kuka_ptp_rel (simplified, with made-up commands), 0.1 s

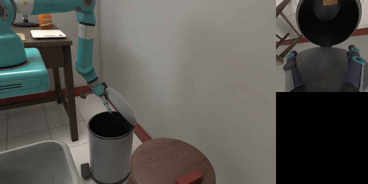R joints -19 76 111 39 -38 -80, 433 61 470, 42 -14 -90, 19 98 -7, 106, tips 0 -70 119, 10 69 120, -10 68 120. Torso joints 389. Camera 127 -702 956, 48 76 -44, 86 -50 7

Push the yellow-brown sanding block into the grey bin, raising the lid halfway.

PTP_REL {A1 0.48, A2 0.56, A3 3.41, A4 -1.47, A5 -4.23, A6 3.92}
